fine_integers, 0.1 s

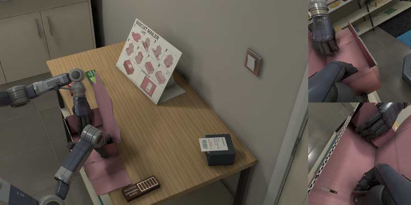R 588 -101 836, 18 -17 -97, 28 95 -11, 7, tips 13 40 124, 20 52 121, 4 71 124, -12 73 122, -28 75 109. L 541 128 841, -21 1 -98, 1 100 1, 42, tips 17 -37 124, 21 -99 125, 3 -90 125, -15 -93 121, -29 -98 106. Base. Camera 299 -1198 2092, 33 68 -65, 90 -44 0
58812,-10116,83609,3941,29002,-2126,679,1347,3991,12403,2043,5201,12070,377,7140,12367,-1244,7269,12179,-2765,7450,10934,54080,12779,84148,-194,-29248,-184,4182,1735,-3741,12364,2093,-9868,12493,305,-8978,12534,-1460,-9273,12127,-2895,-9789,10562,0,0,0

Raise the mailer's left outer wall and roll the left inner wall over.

58767,-10429,81930,3927,29184,-2442,0,1709,5438,11882,2015,4513,11787,418,7176,12535,-1246,7263,12182,-2755,7467,10966,54108,13043,85032,120,-28968,11,2572,2072,-6950,10576,1991,-7429,12677,392,-7588,12362,-1320,-8656,12144,-2799,-9291,10761,7,-6,-3
